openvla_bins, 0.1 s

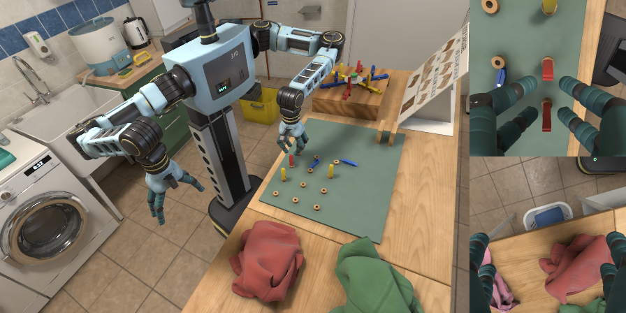R -152 116 687, 19 71 68, 71 -58 40, 112, tips 19 -66 131, 19 66 131, -19 66 131, -19 -66 131. L 220 -31 977, 19 71 68, -85 -23 48, 20, tips 19 18 130, 19 -18 131, -19 -18 131, -19 18 131. Base. Camera 776, -19 -71 -68

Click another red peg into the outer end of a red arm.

128 128 128 128 128 128 255 128 128 128 128 128 128 128 128 128 128 128 128 129 133 133 128 128 128 31 128 128 128 128 128 128 128 128 128 128 128 128 128 128 128
